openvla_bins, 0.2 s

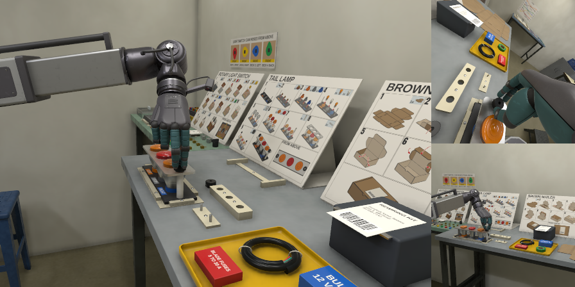R -75 33 672, -3 97 24, 13 24 -96, 21, tips 16 30 122, 24 66 123, 6 65 123, -8 29 65, -17 31 57. Base. Camera 282, 3 -97 -23

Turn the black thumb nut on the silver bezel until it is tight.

128 126 128 130 50 110 70 128 126 128 128 130 128 128 130 128 128 128 128 128 128 128 128 128 128
